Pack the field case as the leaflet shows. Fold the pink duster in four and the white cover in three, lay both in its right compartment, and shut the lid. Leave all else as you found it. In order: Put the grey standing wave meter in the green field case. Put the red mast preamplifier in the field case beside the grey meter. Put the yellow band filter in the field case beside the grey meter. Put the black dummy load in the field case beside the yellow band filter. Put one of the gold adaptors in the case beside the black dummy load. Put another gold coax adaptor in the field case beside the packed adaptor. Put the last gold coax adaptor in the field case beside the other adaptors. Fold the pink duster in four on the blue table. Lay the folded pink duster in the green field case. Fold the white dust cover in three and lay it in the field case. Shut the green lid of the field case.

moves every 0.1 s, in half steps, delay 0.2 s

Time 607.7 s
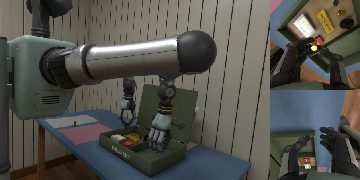C506 R532576423500600500429500429028t500476645i523522646m500522646r477522647e531486352 L495579509499600500600501504012t500514645i523489646m500484647r477489646e429478527

L544514595i500498501
L538520581502498499500t500499500m500503499r500499501
L528530561502496499500
L514544535
L504552513t500499499
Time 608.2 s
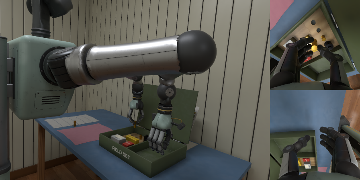C506 R532576423500600500429500429028t500476645i523522646m500522646r477522647e531486352 L507584534499600500600501507013t500515645i523487646m500484647r477488646e438487520

L497548503
L496536499
L496518499
L496504499t500499500i500499500
hold
